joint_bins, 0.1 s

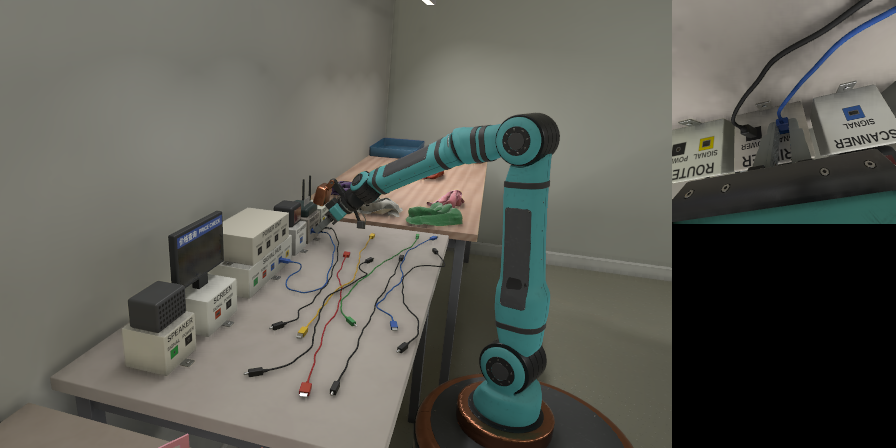R joints 9 1 118 45 28 -62, 759 -42 51, 67 22 -71, -31 95 0, 15. Camera -219 1263 602, 54 -78 -31, -81 -58 4

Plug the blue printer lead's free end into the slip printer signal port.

128 128 128 129 127 127 70
